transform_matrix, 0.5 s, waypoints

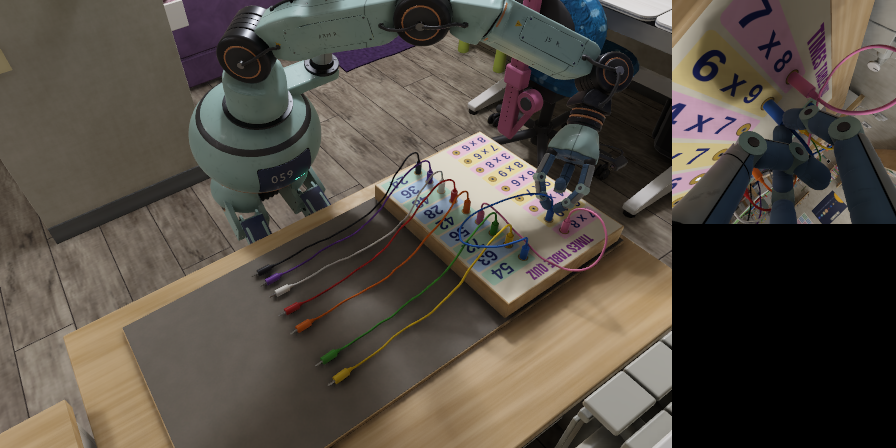R 561 289 80, 33 -68 -66, 27 -60 75, 14, tips 0 28 101, 8 3 144, -8 3 144. Base. Camera 948 -387 780, -61 34 -72, 54 84 -7
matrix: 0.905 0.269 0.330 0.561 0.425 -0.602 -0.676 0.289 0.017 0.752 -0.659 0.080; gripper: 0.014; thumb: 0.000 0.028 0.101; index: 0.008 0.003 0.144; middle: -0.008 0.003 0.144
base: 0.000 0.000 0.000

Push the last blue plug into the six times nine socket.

matrix: 0.905 0.273 0.328 0.561 0.426 -0.602 -0.675 0.289 0.013 0.750 -0.661 0.079; gripper: 0.000; thumb: 0.000 0.028 0.102; index: -0.002 -0.003 0.138; middle: 0.002 -0.003 0.138
